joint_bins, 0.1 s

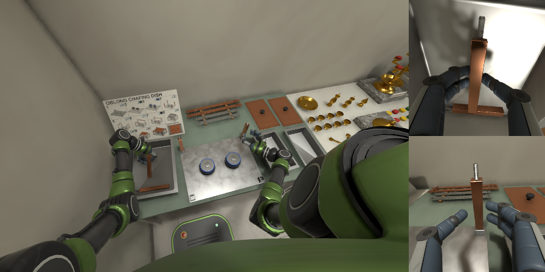R joints 47 0 76 78 -89 -7, 536 -401 126, 97 6 -24, 7 -100 3, 31, tips 0 -25 145, 12 23 146, -12 23 146. L joints 5 20 67 39 -98 84, 549 199 56, -12 1 -99, -7 -100 0, 14, tips 0 14 144, 12 -17 147, -12 -17 146. Torso joints 739. Base. Camera 101 -18 930, 51 -13 -85, -25 -97 0

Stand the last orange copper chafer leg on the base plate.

128 128 128 128 128 128 62 128 128 128 128 128 128 128 128 128 128 128 131 128 126 130 1 128 128 128 128 128 128 128 128 128 128 128 128 128
